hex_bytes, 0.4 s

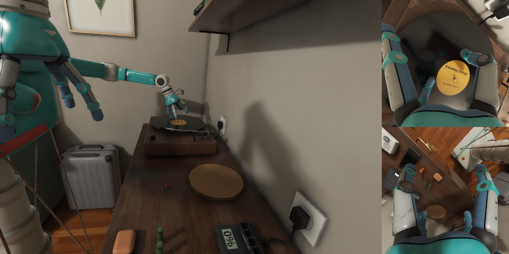R -213 85 252, 0 100 0, -14 0 99, 126, tips 0 -73 123, 72 0 123, 0 72 123, -72 0 123. L -49 295 986, 47 88 -2, 88 -47 -6, 73, tips 0 45 124, 96 0 109, 0 -41 123, -97 0 108. Camera 1211, 2 35 94, 100 -6 0

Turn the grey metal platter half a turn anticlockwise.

8008008008008008000008008008008008008008008008008008008005F772A78680180A8045DB8008008008008008008007DD807800800800
